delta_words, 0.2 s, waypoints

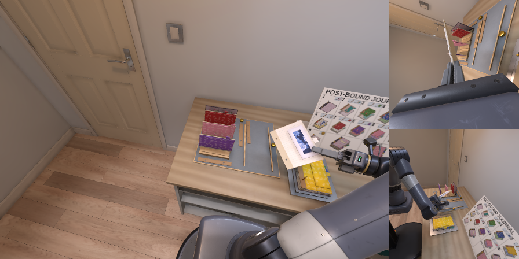R 444 514 328, -80 25 55, 49 80 34, 5. Base. Camera 731, 0 77 64, 100 0 0

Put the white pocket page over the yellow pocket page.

R right 31 down 15 near 15 tipnear 4 cw 6 tipleft 6 close 5 B500500500
